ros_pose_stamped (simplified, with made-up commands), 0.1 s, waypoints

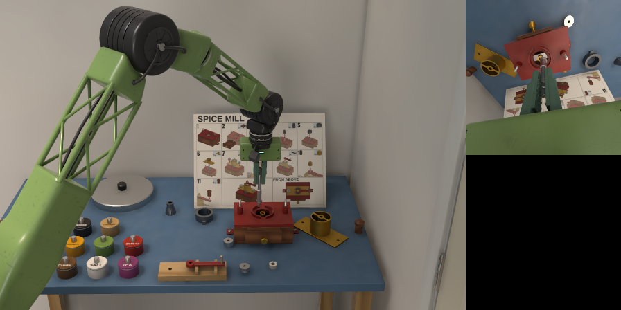R 889 -75 170, -1 0 -100, -62 79 1, 8. Base. Camera -285 -900 1002, 70 55 -46, 61 -79 -1
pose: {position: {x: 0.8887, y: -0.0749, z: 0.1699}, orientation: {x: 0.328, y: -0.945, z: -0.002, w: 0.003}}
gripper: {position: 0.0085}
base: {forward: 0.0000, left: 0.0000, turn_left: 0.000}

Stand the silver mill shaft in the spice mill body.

pose: {position: {x: 0.9026, y: -0.0795, z: 0.1567}, orientation: {x: 0.328, y: -0.945, z: 0.002, w: 0.003}}
gripper: {position: 0.0000}
base: {forward: 0.0000, left: -0.0001, turn_left: 0.000}
